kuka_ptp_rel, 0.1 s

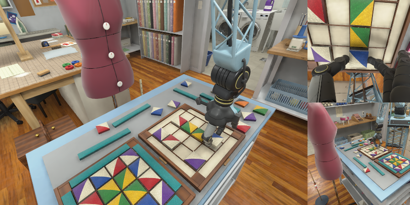R joints 15 48 -21 138 105 15 -11, 386 -237 66, -1 -2 -100, -56 -82 2, 52, tips 0 -40 176, 30 114 166, 0 36 178, -30 110 168. Torso joints 663. Base. Camera 499 240 563, 22 -78 -58, -97 -24 -5

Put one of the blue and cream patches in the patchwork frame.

PTP_REL {A1 -0.61, A2 0.79, A3 -0.47, A4 -0.10, A5 1.53, A6 0.63, A7 -1.14}
GRIP(37.5)
